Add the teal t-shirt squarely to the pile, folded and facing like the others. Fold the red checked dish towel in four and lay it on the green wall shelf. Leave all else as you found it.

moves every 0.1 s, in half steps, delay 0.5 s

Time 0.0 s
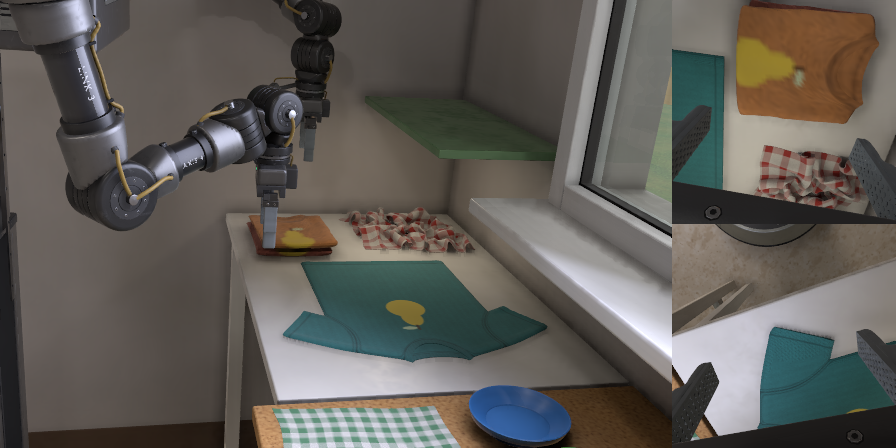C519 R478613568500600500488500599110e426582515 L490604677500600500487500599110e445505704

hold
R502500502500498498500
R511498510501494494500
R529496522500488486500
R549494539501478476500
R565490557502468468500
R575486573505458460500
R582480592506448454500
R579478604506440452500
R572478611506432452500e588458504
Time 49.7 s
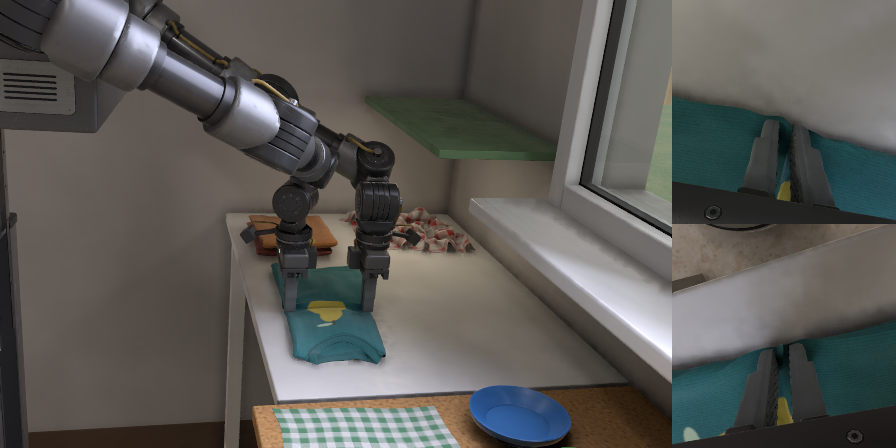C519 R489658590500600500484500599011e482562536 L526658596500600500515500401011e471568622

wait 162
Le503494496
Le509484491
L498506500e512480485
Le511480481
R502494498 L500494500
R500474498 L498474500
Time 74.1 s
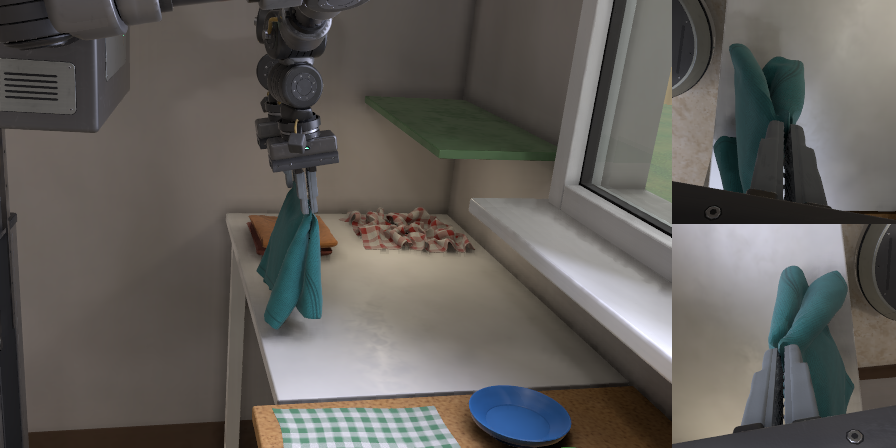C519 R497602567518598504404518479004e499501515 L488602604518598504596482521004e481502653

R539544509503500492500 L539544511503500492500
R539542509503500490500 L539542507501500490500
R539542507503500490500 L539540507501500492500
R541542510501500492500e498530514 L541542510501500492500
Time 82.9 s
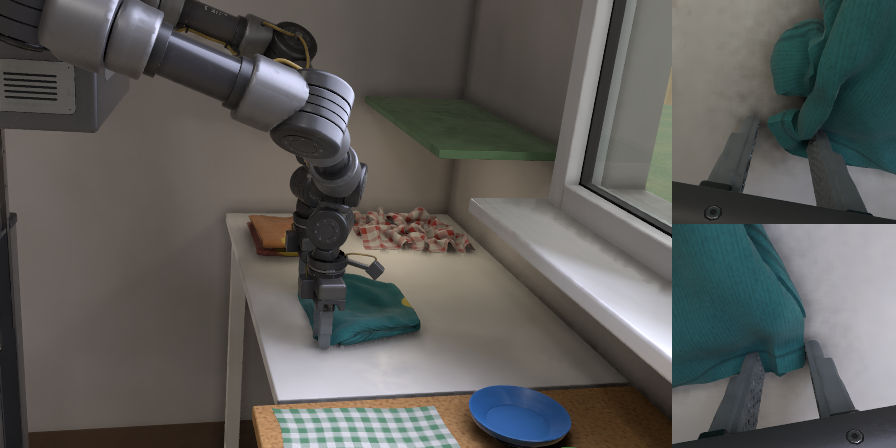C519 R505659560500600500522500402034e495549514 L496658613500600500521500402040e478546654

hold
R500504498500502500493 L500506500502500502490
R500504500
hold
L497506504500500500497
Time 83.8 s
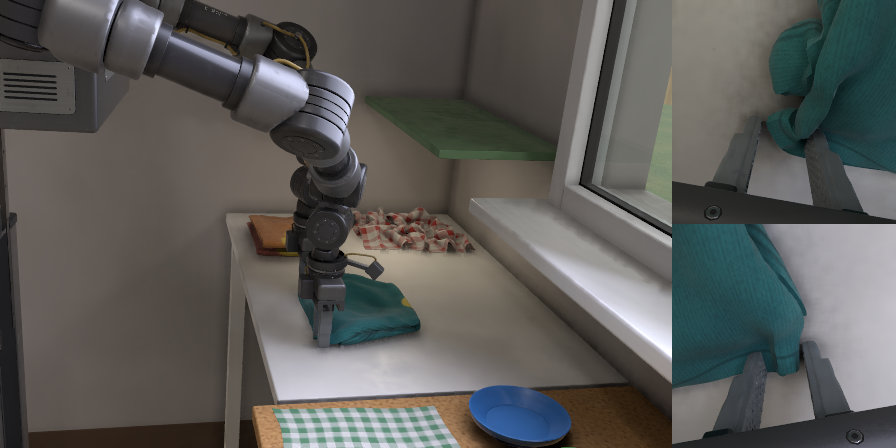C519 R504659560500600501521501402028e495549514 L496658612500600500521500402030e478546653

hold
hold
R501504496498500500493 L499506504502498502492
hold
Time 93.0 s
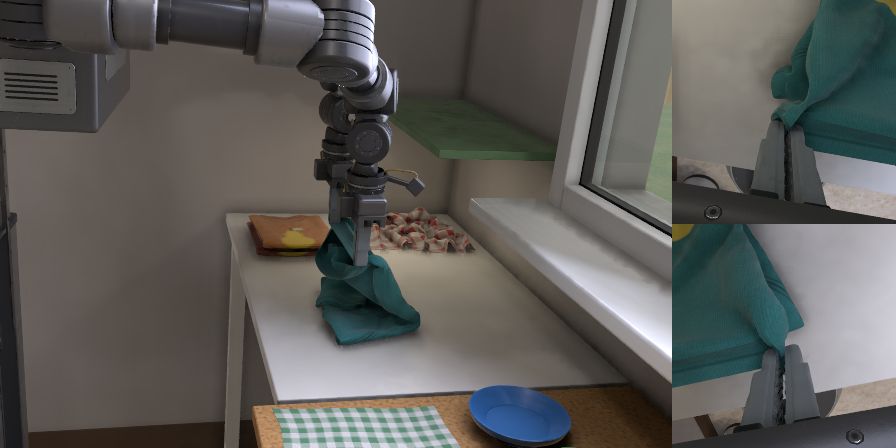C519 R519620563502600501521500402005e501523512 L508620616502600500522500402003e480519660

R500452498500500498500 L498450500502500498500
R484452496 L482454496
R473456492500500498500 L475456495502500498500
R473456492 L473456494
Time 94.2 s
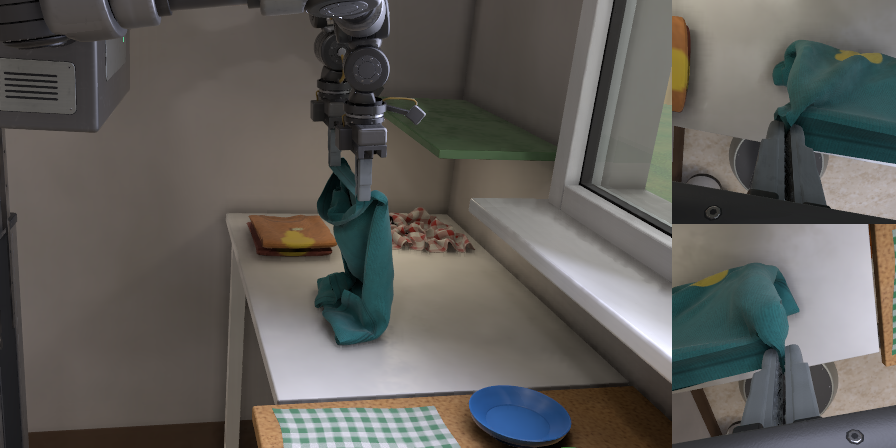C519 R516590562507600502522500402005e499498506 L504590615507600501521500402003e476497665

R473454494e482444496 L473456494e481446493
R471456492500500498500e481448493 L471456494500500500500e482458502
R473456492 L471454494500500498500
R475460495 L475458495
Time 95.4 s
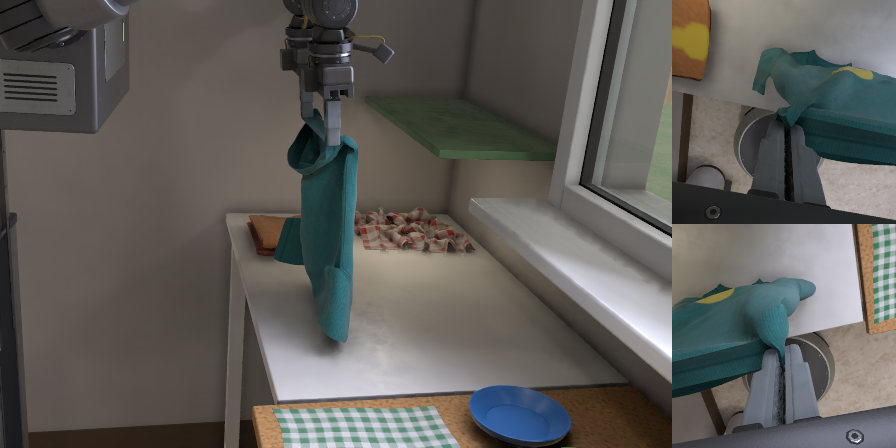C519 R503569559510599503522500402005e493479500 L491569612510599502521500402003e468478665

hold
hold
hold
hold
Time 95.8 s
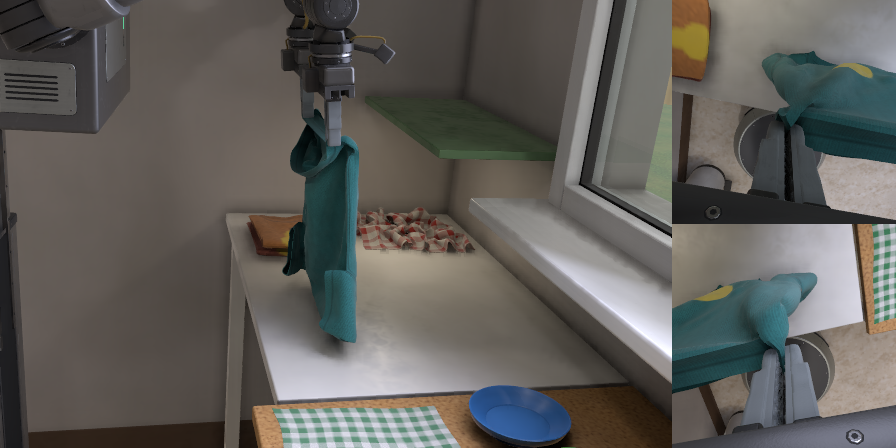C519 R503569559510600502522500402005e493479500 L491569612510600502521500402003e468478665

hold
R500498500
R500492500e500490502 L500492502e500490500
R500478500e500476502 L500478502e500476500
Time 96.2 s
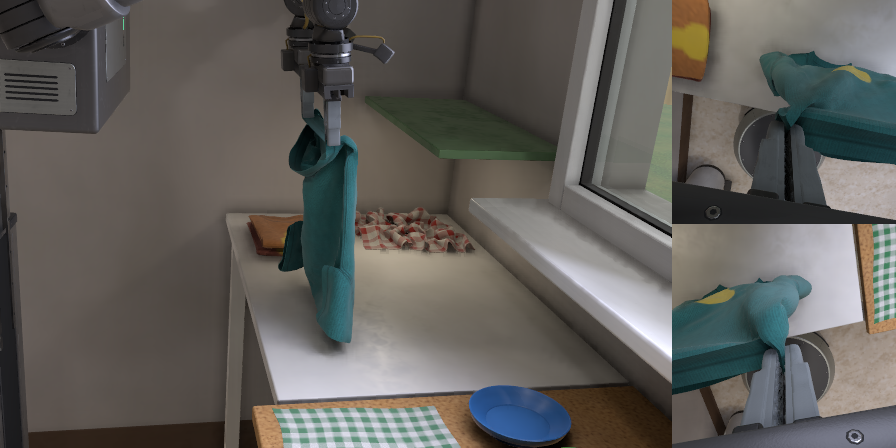C519 R503569559510600502522500402005e493479500 L491569612510600502521500402003e468478665

R500462500e500462502 L500462500e500462500
R498448500e498452500 L498448500e498452500
R498442498e496446499 L498442500e496446501
R498444498e496448499 L498444500e496448501
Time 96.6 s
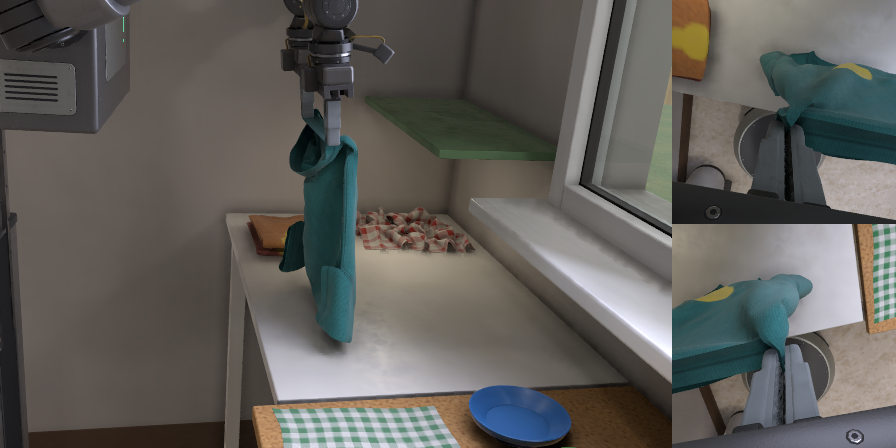C519 R503569559510600502522500402005e493479500 L491569612510600502521500402003e468478665

R500454500e500456500 L500454500e500456500
R502456500e500456502 L500456500e500456500
R502458500e500456502 L500458500e500456500
R500456500e500456500 L500458500e500456500
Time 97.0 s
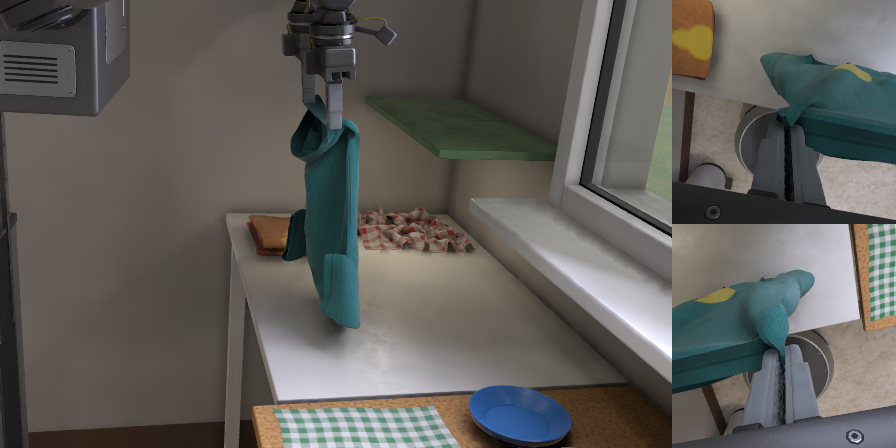C519 R503561560510600502522500402005e493472500 L491561613510599502521500402003e468471665

R498460500e502460500 L498460500e502458500
R498458498500502498500e502456500 L498456500e502456500
R500462498e502458502 L500462500e504458501
R500472500e504468503 L500474500e504468501
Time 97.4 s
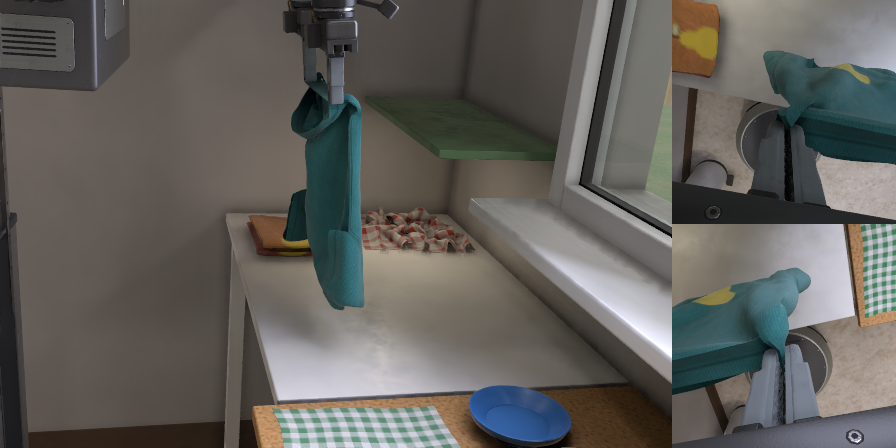C519 R503551560510600502522500402005e493463500 L491551613510600502521500402003e467461665

hold
hold
hold
hold
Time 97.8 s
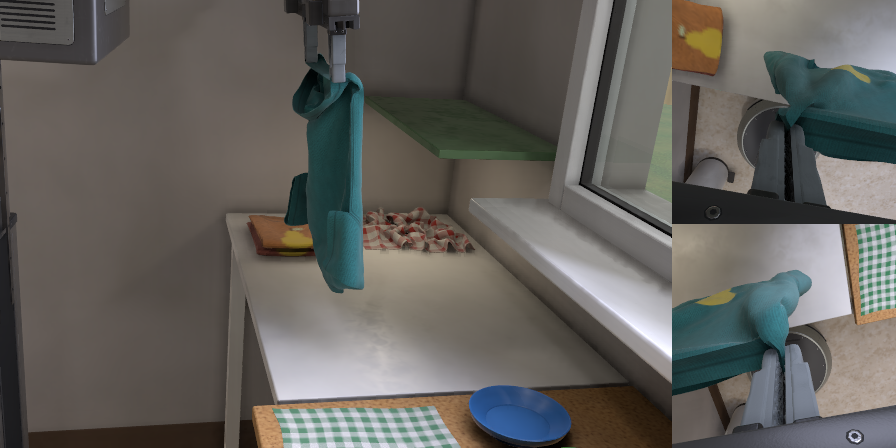C519 R503543559510599503521500402005e493454500 L491543612510600502521500402003e468453665

hold
hold
L500498500
hold
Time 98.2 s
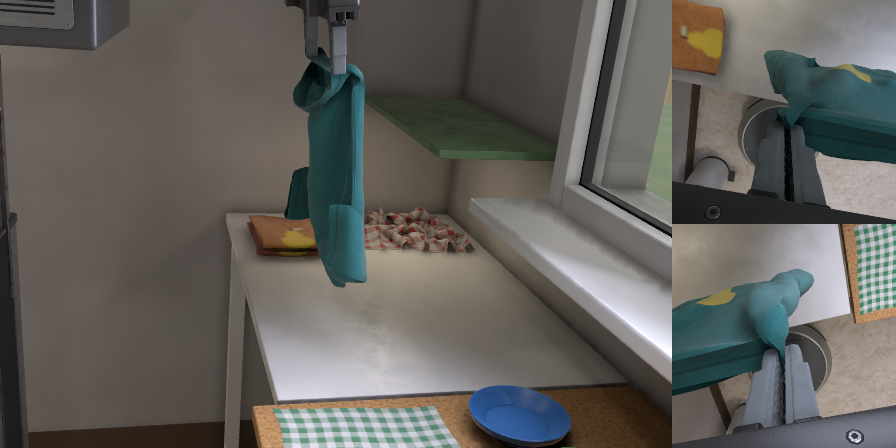C519 R503541560510599503521500402005e493450500 L491541613510600502521500402003e468449665

hold
hold
hold
hold
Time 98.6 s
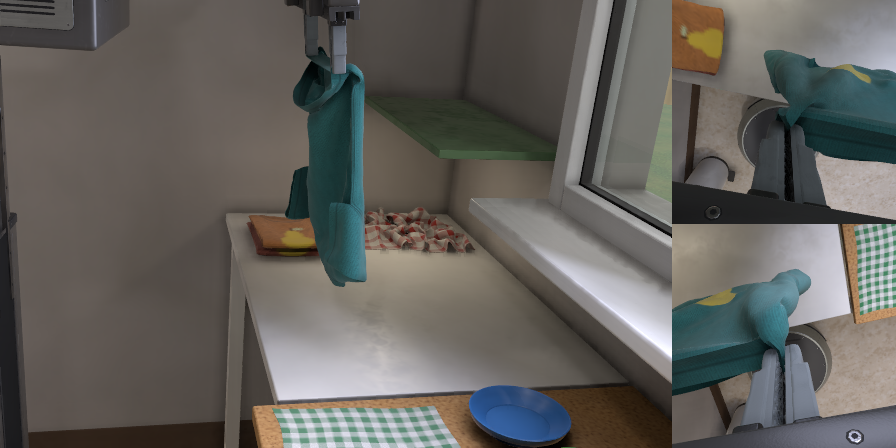C519 R503540560510599503521500402005e493450500 L491541612510600502521500402003e468449665

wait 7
R494510497498498500500 L494508499500498498500
R492522497 L490518499
R498530498498498498500 L496528499501500496500
R508530501501500496500 L508532501501500496500
R522532505501500492500 L522534505503500494500
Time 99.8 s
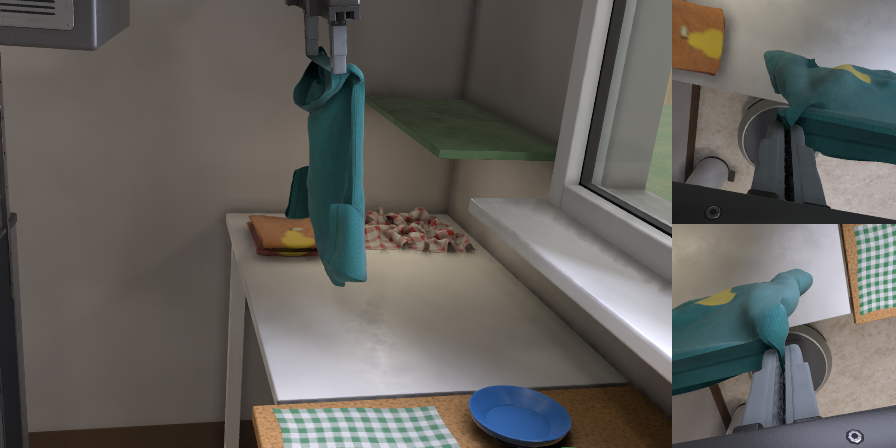C519 R503540560510599503521500402005e493450500 L491541612510600502521500402003e468449665

R531534506503500490500 L531534508503500490500
R535534507504500488500 L535532509504500488500
R535532507502500488500 L535532509502500488500
R535532509502500488500 L535532509502500488500
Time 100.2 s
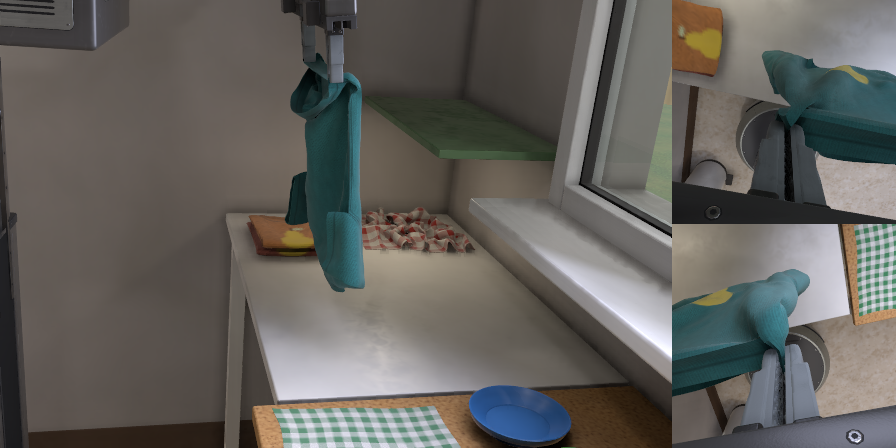C519 R503545559512599502522499403005e495453501 L491545612512599502522500402003e470452665

R535532509502500488500 L535532509504500488500
R535534507504500488500 L535534509504500488500
R535532507504500488500 L535534507504500488500
R536534505504500488500 L535534507502500488500
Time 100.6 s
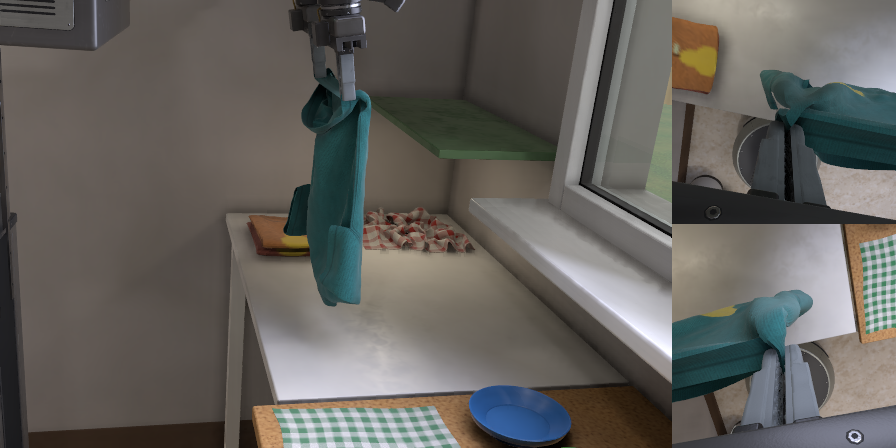C519 R508552560517598504522500402005e496457502 L497551614517598504522500402003e472456664

R535532507502500486500 L535532507502500486500
R533532509502500486500 L533532511502500486500e509526493
R533532509502500488500 L533532511504498488500e509522493
R535534509504500488500 L535532509504500488500e509526493
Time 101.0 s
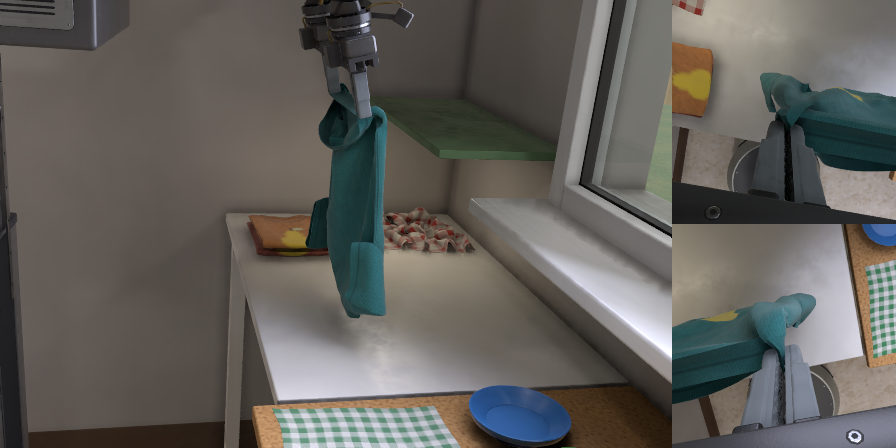C519 R516559562526597506522500402005e498464504 L505559616526596506522500402003e475463663

R537534507504500488500 L537534507504500488500e509530493
R535534507504500488500 L535534507502500488500
R535532507502502488500 L535532509502500488500
R535532509502502488500e502528514 L535532509502500488500
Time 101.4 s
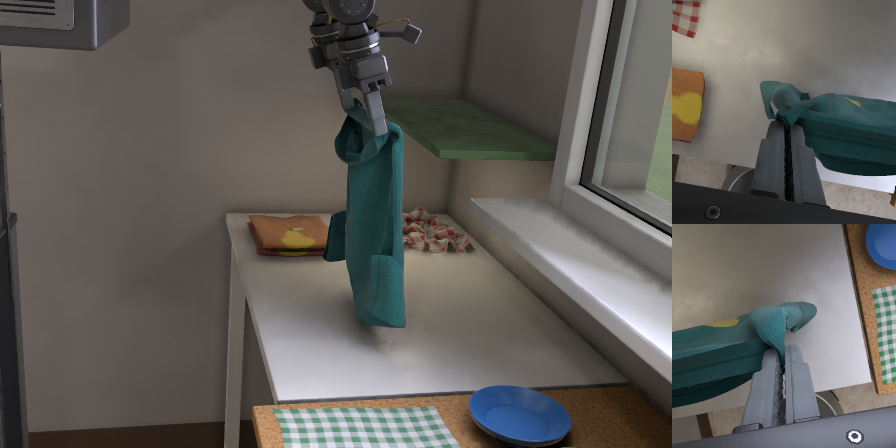C519 R523566564534594507522499403005e499470506 L512566617534594508522500402003e477468662

R535532509502500488500e502528514 L535532509504500488500
R533532509504500488500e501528506 L533534509504500488500
R536532505504500486500e501532504 L533534509504500488500
R536534505504500488500e503532510 L535534507502500488500
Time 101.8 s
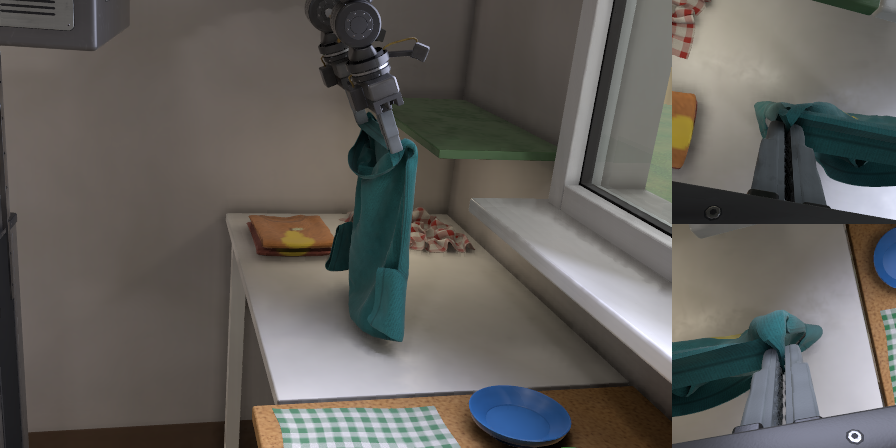C519 R530572565540591509522500403005e500475507 L518572618540591509522500402003e478473661

R535534507502500488500e499534510 L535532507502500488500
R535532509502500488500e499536510 L535532509502500486500
R533534509502500488500e501540508 L533534511504500488500
R535532509e499538504 L535532509501500492500e500540500
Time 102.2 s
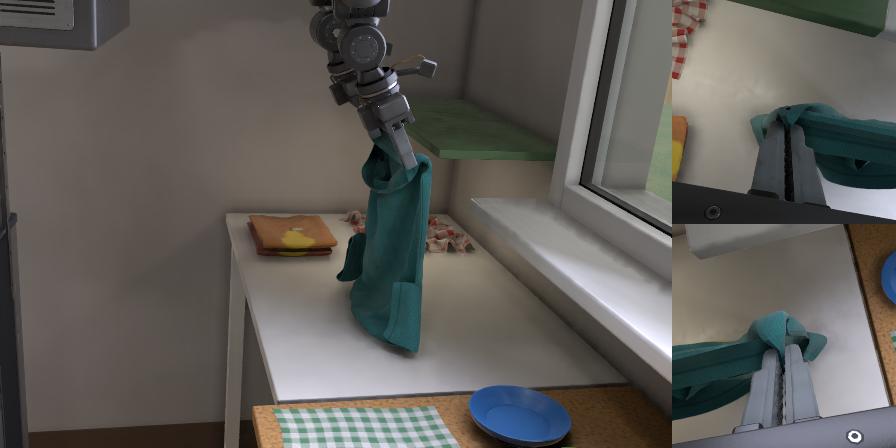C519 R538579567548587510522500402005e501482510 L526579620548587511522500402003e480481660

R535532507501500494500e498546500 L535532507501500496500e499544506
R535532507 L535532509e495544503
R532532504 L533532509500500498500e499536494
R522520505 L522520505
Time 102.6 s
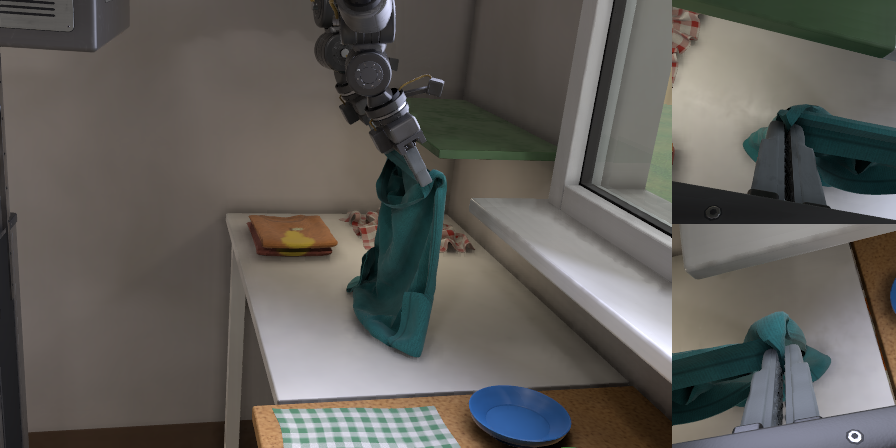C519 R545586569554583511522499402005e501490512 L533586622555583512522500402003e480488659

hold
hold
L498498500
hold
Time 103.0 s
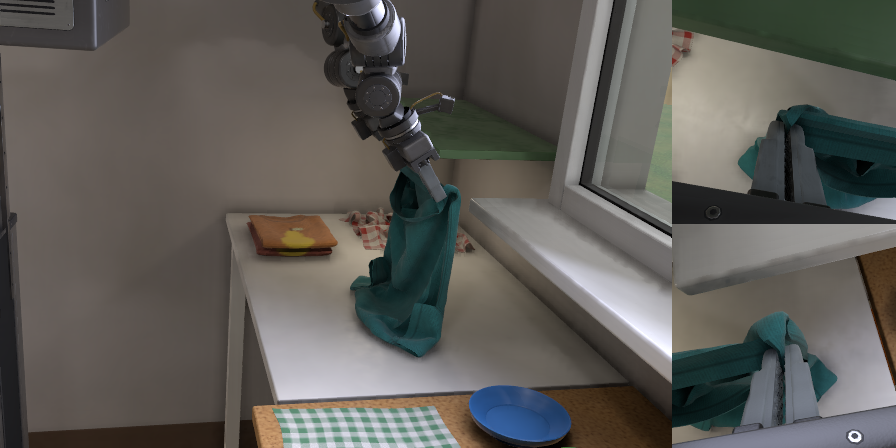C519 R552592570556582512522499402005e500496513 L540592623556582513522500402003e480495660

hold
hold
R502502500
hold
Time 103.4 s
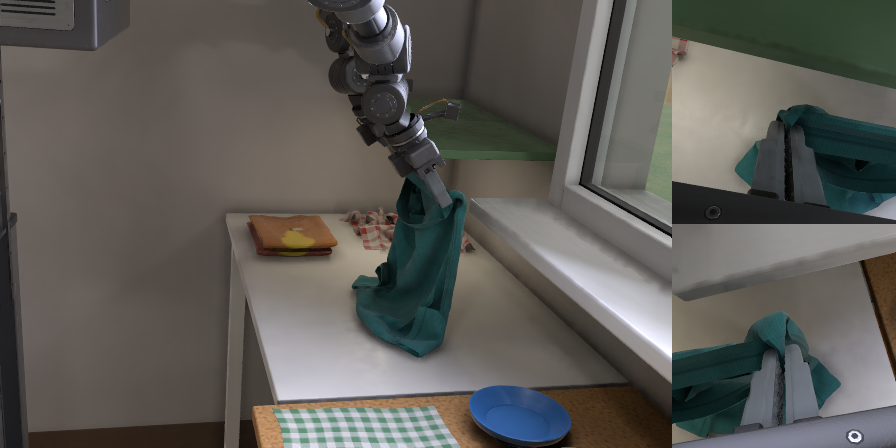C519 R553594571556582512522499402005e500499514 L541594624556582512522500402003e480497659

R500500498
hold
hold
hold
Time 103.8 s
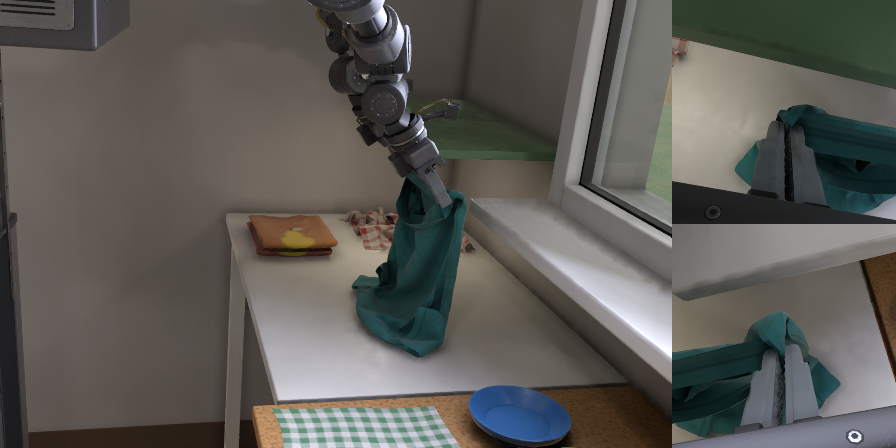C519 R554594571556582512522499402005e500499514 L542594624556582512522500402003e480497659

hold
hold
hold
hold
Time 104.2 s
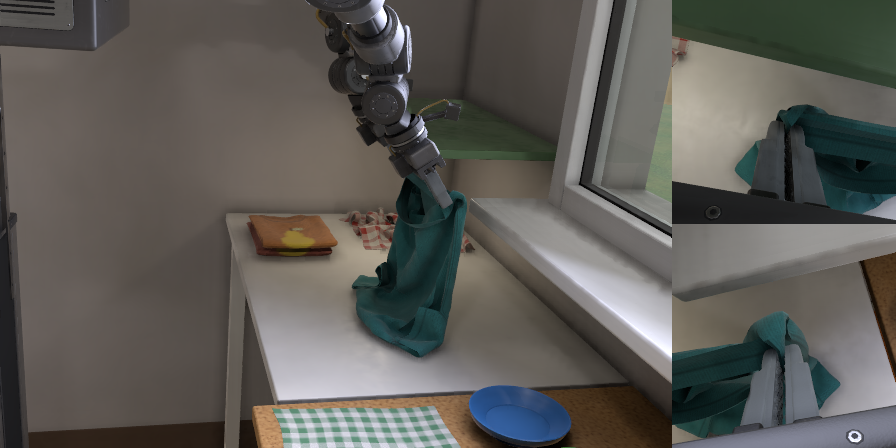C519 R554594570556582512522499402005e500499514 L542594624556582512522500402003e480497659

R488474496499500504500 L490474499499500504500
R478450495499500508500 L478448495499500508500
R473434494499500510500 L471432494499500510500
R467434493496500512500 L467436493498500512500
R467436491496502512500 L467438493498498512500
R467440491496502512500 L467442491498498512500
R467442493496500512500 L465442491498500512500e495450503
R465444491496500512500 L465444493498500512500e493450505
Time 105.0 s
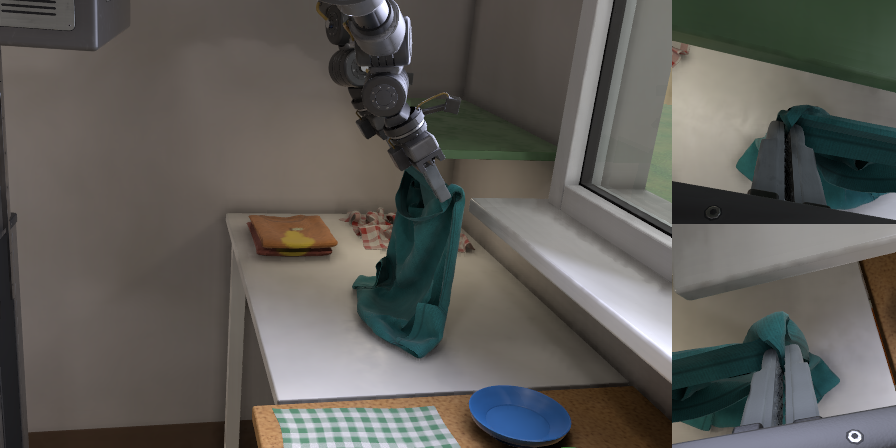C519 R551588570553584512522500403005e501493512 L539588623554583512522500402003e480491661

R461446491496500512500 L461446493498500512500e491448505
R459446492498500512500 L459448492498500514500
R459448492496500514500 L459450490496500514500
R459450490496500514500 L459450490496500514500
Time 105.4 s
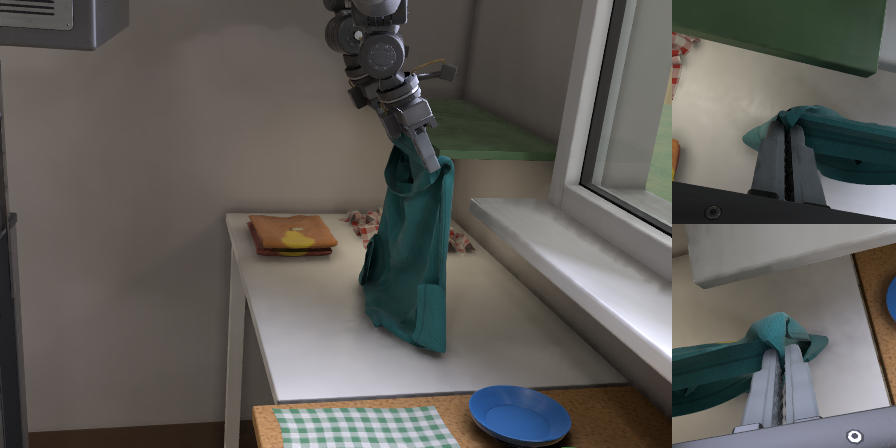C519 R545577569548587510522500402005e501485510 L533577622548587511522500403003e479484662

R457452490496500516500e491452491 L457450490498498514500
R453450490496502516500 L453450490498500516500
R451450487496502516500 L449452489498500518500
R447452487496500516500 L449452489496500518500e484450502
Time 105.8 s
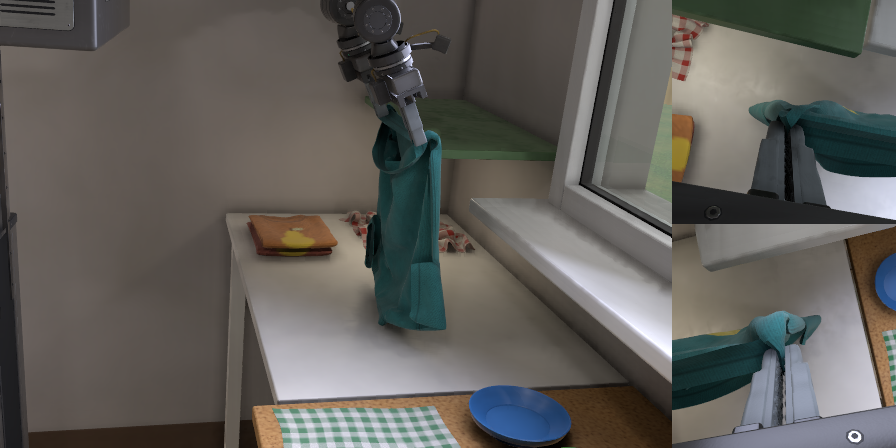C519 R537565567540591509522500402005e500474506 L525565620540591509522500402003e477472664

R445454489496500518500e489458490 L447454489496500516500e480438495
R445458487496500518500e482446496 L445458489498500516500
R443464486496500516500e483450494 L441464486498500516500
R443470486496500514500 L441470486498500516500
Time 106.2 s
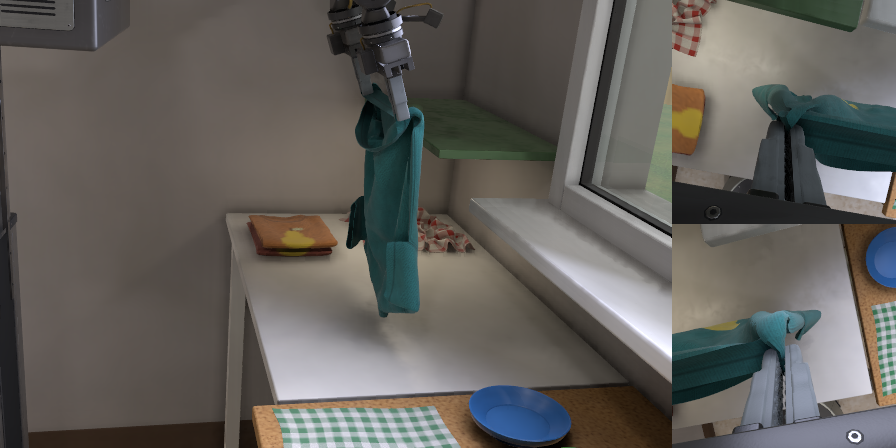C519 R529556565532595507522500402005e499467505 L517556618533594507522500402003e475466665

R441478486496500514500 L441476486496500516500
R441484486496500514500 L441484488496500514500
R437488485496500514500 L437488487498500512500
R435490487496500512500e491476493 L435490487498500512500
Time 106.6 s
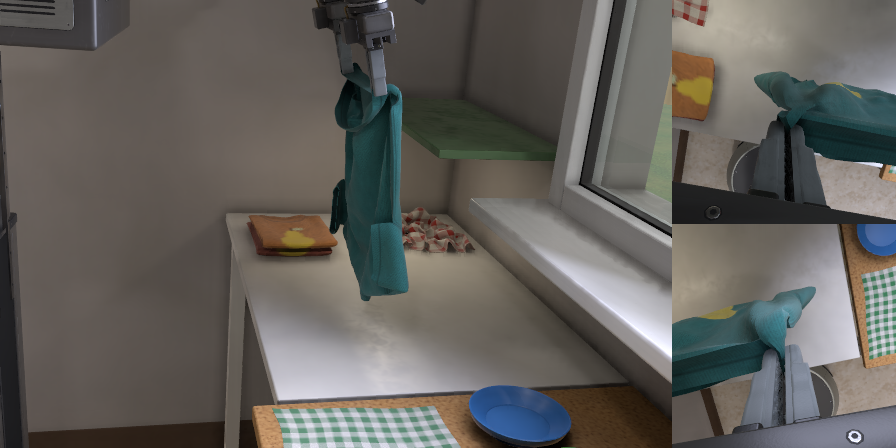C519 R519547563521598505522500402005e496458503 L507547616522597505522500402003e471455665

R431490485499500510500e484464496 L433490485498500512500
R431492485499500510500e487470494 L431494485499500510500
R429498484497500510500 L429498484499500508500
R432504483497500508500 L431504485499500506500
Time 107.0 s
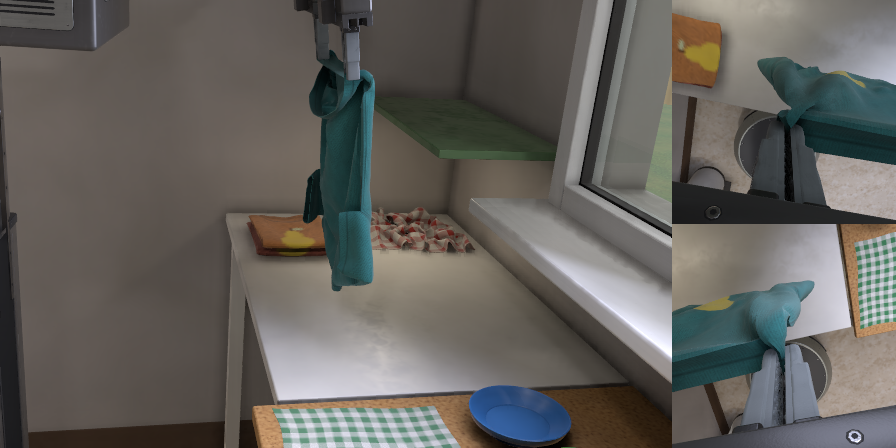C519 R505542560511599502522500402005e494452500 L493542613512599502522500402003e469451666

R432512483499500506500 L432512483499500506500e506496487
R432520483499500506500 L432520483499500506500e511500481
R439528486 L439526486499500506500e513508478
R447532489 L447532489
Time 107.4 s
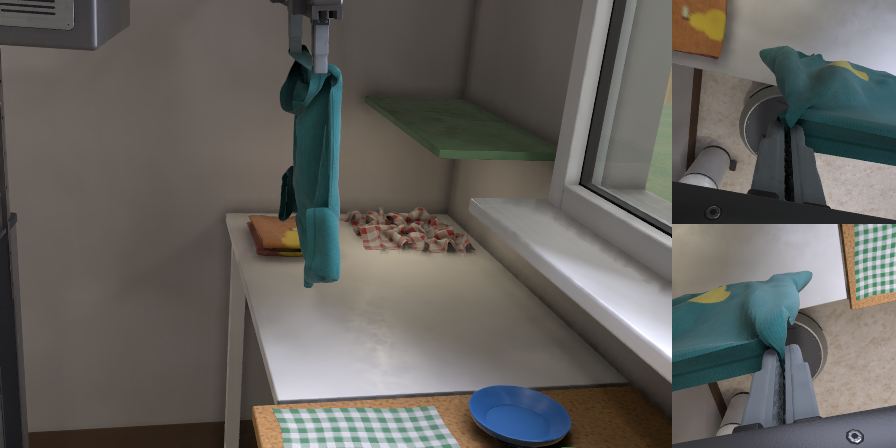C519 R492540557505600501522500402005e492447499 L480540610505600501522500402003e468449666

R463540493 L463540491e520516470
R475548495 L473550494e509476447
R482560496 L482560496e507470434
R487568494 L488566498e521510450
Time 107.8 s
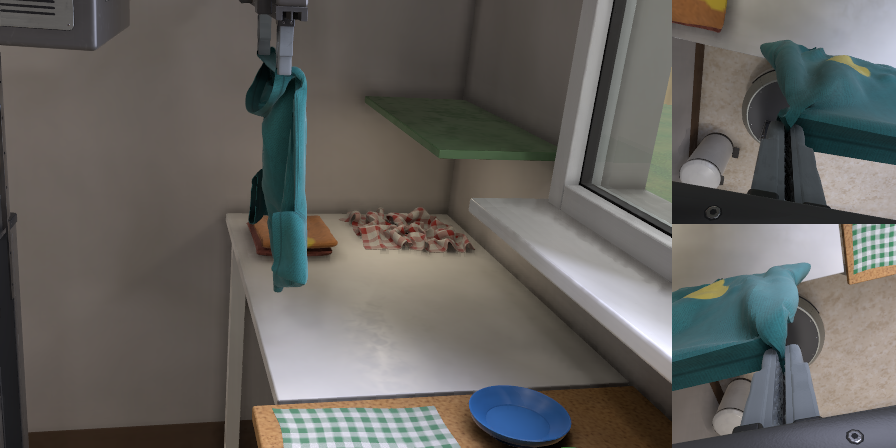C519 R478543554501600500522500402005e493449500 L466543607502600500522500402003e470449662

R491572495 L490570497
R496572499 L494570499
R498570502 L500570502
R500566500e510556514 L501568504
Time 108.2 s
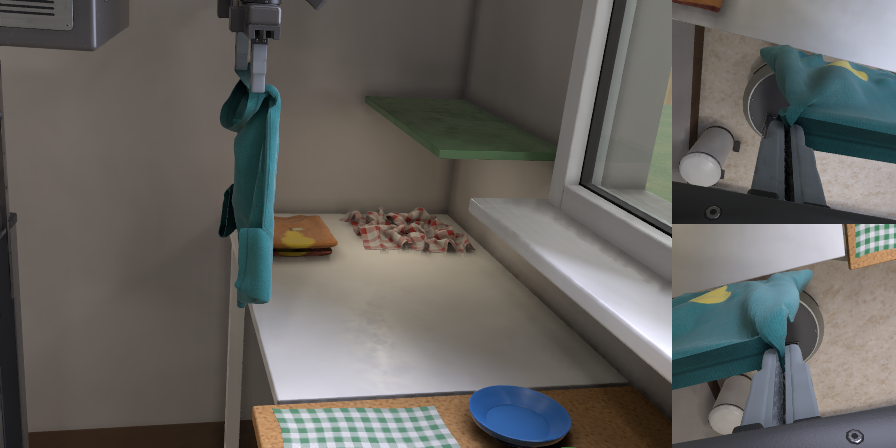C519 R472550552500600500522500402005e495453503 L459550605500600500522500402003e472450656

R500564500e509564511 L500566500
R498566498e510572503 L498566498
R498566498500500500500 L498566498
R500562498 L500562500
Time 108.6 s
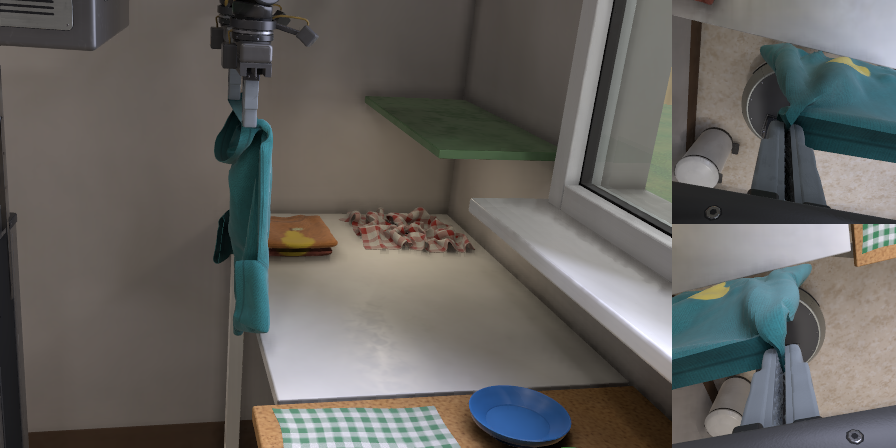C519 R469566552500600500522500402005e499469508 L457566605500600500522500402003e479461648

R500540500 L500540502
hold
hold
hold
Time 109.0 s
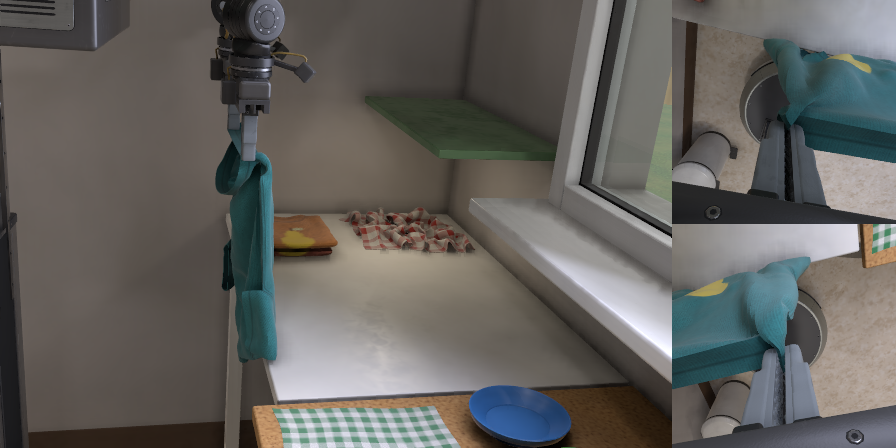C519 R469578552500600500522500403005e501479509 L457578605500600500522500402003e482471647

R500500498
hold
hold
hold
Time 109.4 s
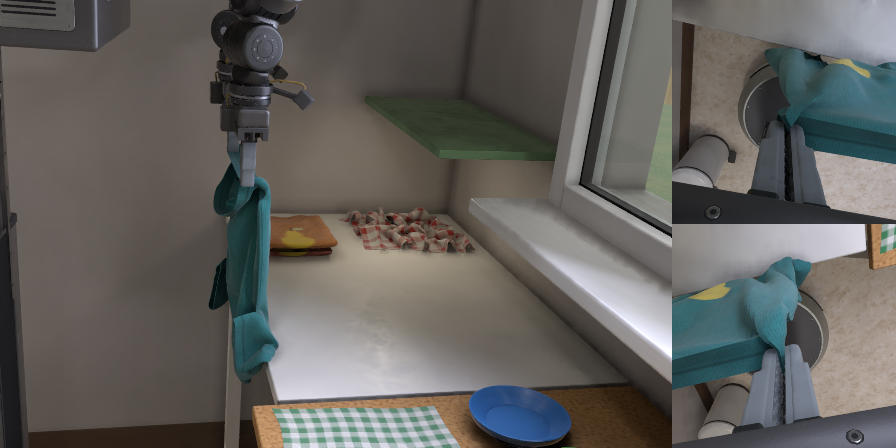C519 R470587552500600500522500403005e501488509 L458586605500600500522500402003e483481647

hold
hold
hold
hold
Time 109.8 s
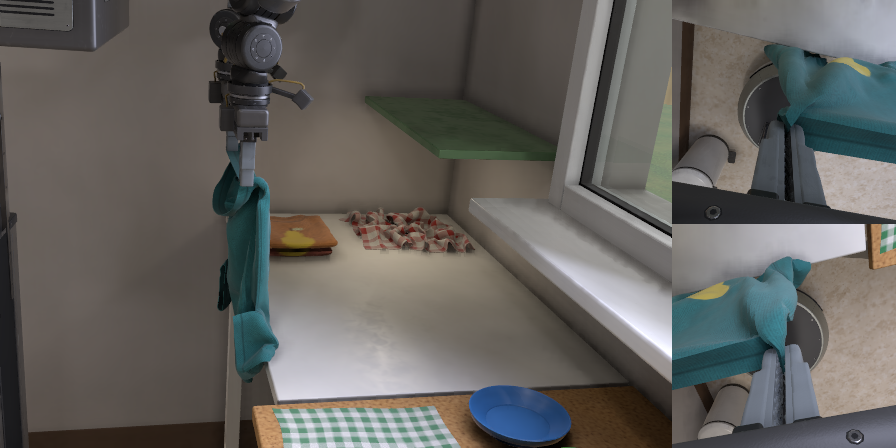C519 R469587552500600500522500403005e501488509 L457586605501600500522500402003e483481647

hold
hold
hold
hold
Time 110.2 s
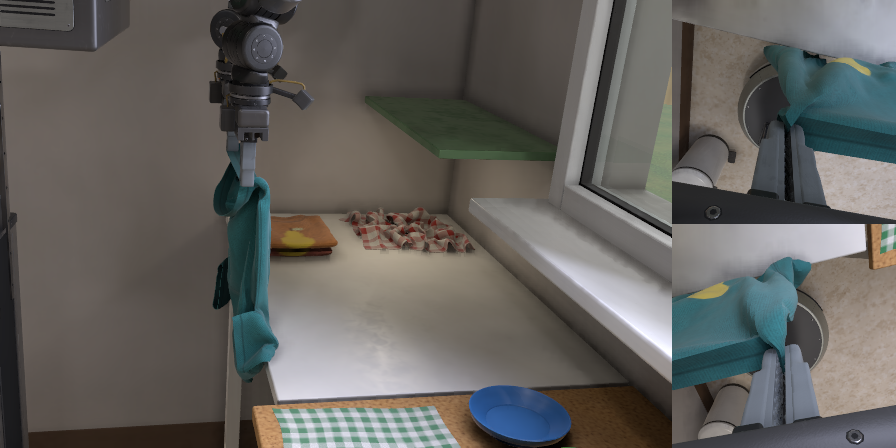C519 R469587552500600500522500403005e501488509 L457586605501600500522500402003e483481647

hold
hold
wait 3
R500472500 L500474500
R500446500 L502448500e492444499
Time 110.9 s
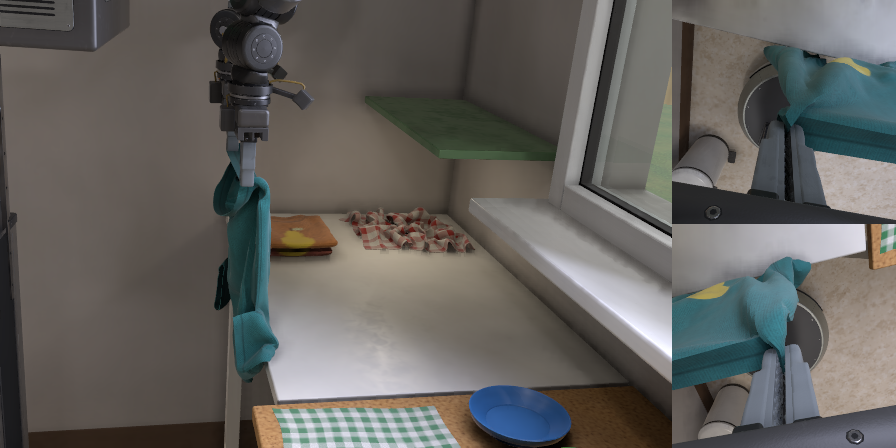C519 R470587552500600500522500403005e501488509 L457586605501600500522500402003e483481647

R502432500 L502432502e488424502
R502436500 L502434502
R504436503 L504436501
R506440501 L508440501
R508444501 L510444503
R512446502 L510446503
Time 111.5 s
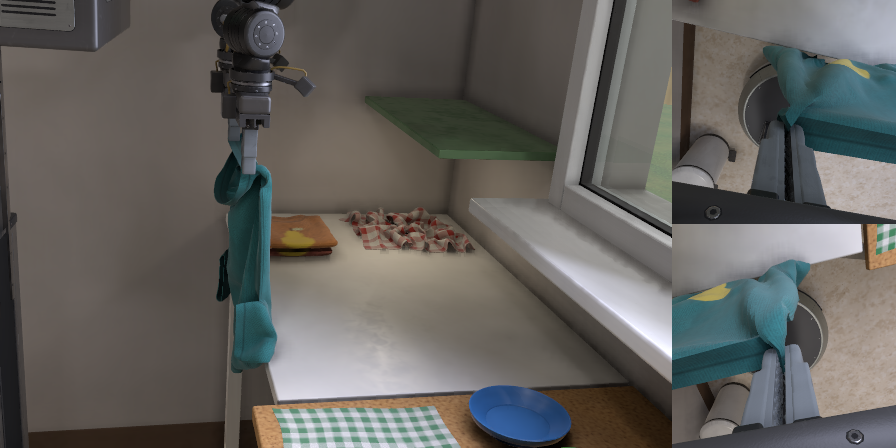C519 R470580552500600500522500402005e501483509 L458580605501600500522500402003e483476647

R516444502 L514446504
R520444505e486446484 L520444505e469442520
R527446508500500498500 L529444506500500498500
R537446509501500496500 L537446509501500496500
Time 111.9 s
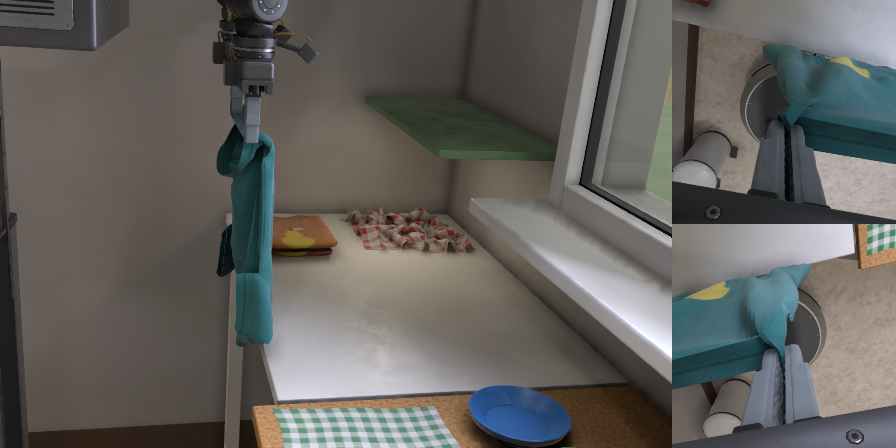C519 R471568552500600500522500403005e500472507 L459567605501600500522500402003e479462649

R547452510501500494500 L545452512503500494500
R551460511501500494500 L549460513503500494500
R551472511501500492500 L551472511503500494500
R551482511501500492500 L551484511501500494500
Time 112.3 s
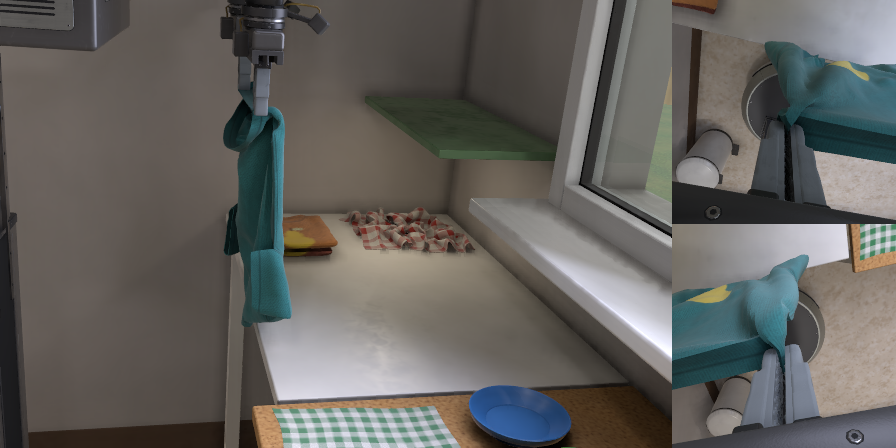C519 R474557553500600500522500403005e498462504 L462556606501600500522500402003e474451653

R553490511501500492500 L553490511501500492500
R555492511501500492500 L555492513501500490500
R557494512501502490500 L557494514503500490500e498496500
R559494512502502488500 L559494514503500490500e498496498
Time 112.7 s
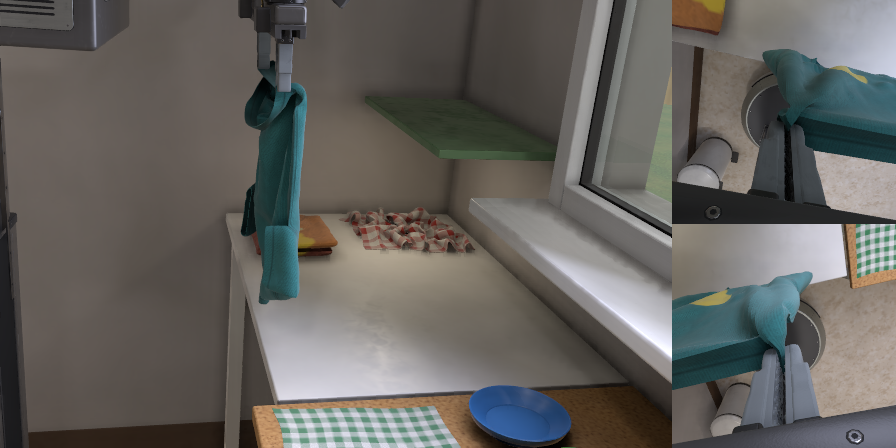C519 R483548555504600501522500403005e495454500 L471547608504600501522500402003e468443657

R561496512504500488500 L561496512504500488500e502502498
R561496512504500488500 L563496513502500488500e502504500
R563496515502500488500 L563496515504500488500
R565496515502500486500 L562496517504500486500
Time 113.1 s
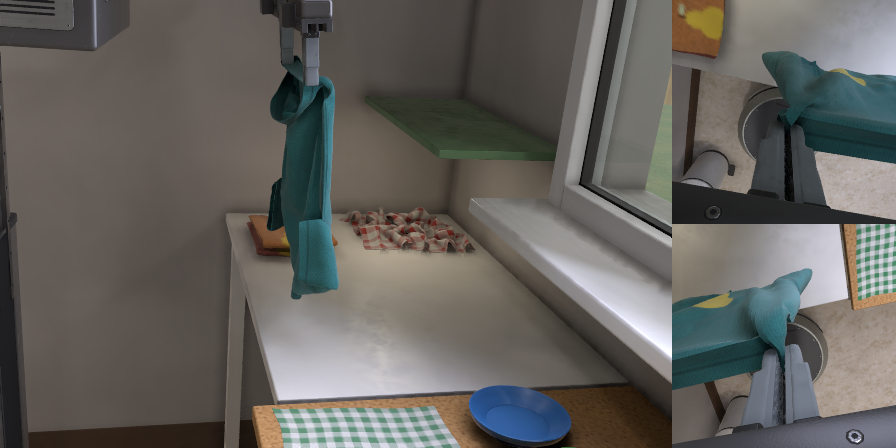C519 R495545558510600502522499402005e495453500 L483545611510599502522500402003e467442660

R563498515502500486500 L561498514504500486500
R561498514504500486500e501502508 L563500515502498486500
R561500514504500486500e501502510 L563500515502498486500
R563500513504500486500 L563502515504500486500
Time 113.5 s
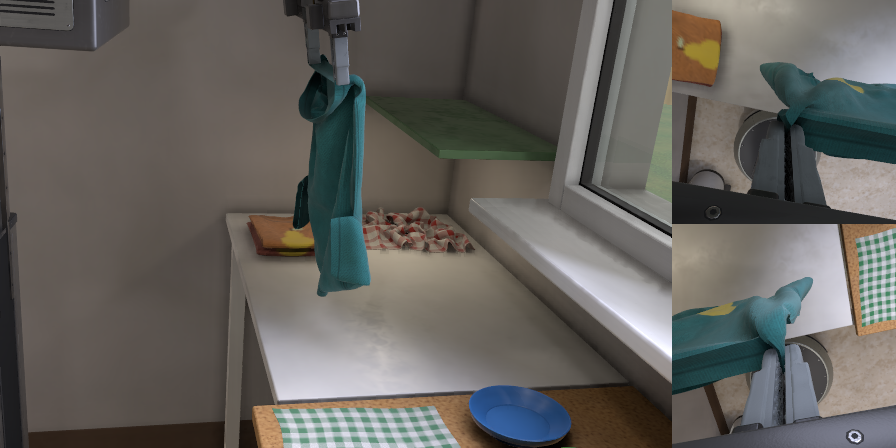C519 R508544560517598504522500402005e495454501 L496544613517598504522500402003e467443660

R565504513502500486500 L563504515504500486500
R567508515502500484500 L567508515504500484500
R567512515504500482500 L567510515504500482500
R565514515504500482500 L565514515504500484500
